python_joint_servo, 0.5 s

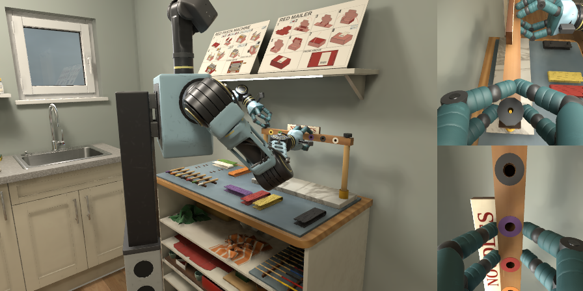R joints 41 -3 -65 75 -46 -34 -101, 602 185 1146, 87 50 1, 1 0 -100, 21, tips 19 -18 131, 19 19 131, -19 19 131, -19 -18 130. L joints 26 60 3 82 102 -91 31, 516 395 1189, 37 -67 -64, -88 -48 0, 0, tips 19 9 124, 19 -1 121, -19 -19 130, -19 20 130. Torso joints 841. Base. Camera -85 -911 1368, 25 95 -20, 96 -26 -2
right.servo_j([0.724, -0.060, -1.141, 1.311, -0.799, -0.598, -1.755])
right.gripper.move(0.021)
right.move_thumb(0.019, -0.018, 0.131)
right.move_index(0.019, 0.019, 0.131)
right.move_middle(-0.019, 0.019, 0.131)
right.move_ring(-0.019, -0.018, 0.130)
left.servo_j([0.458, 1.053, 0.047, 1.439, 1.788, -1.596, 0.540])
left.gripper.move(0.000)
left.move_thumb(0.019, 0.009, 0.124)
left.move_index(0.019, -0.001, 0.121)
left.move_middle(-0.019, -0.019, 0.130)
left.move_ring(-0.019, 0.020, 0.130)
torso.move(0.841)
base.move(0.000, 0.000, 0.000)

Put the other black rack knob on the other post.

right.servo_j([0.724, -0.063, -1.142, 1.294, -0.803, -0.589, -1.749])
right.gripper.move(0.006)
right.move_thumb(0.019, 0.012, 0.116)
right.move_index(0.020, -0.026, 0.098)
right.move_middle(-0.018, -0.025, 0.100)
right.move_ring(-0.018, 0.028, 0.092)
left.servo_j([-0.073, 1.077, 0.343, 2.152, 0.933, -1.237, 1.956])
left.gripper.move(0.043)
left.move_thumb(0.019, 0.028, 0.131)
left.move_index(0.019, -0.029, 0.131)
left.move_middle(-0.019, -0.029, 0.131)
left.move_ring(-0.019, 0.028, 0.132)
torso.move(0.840)
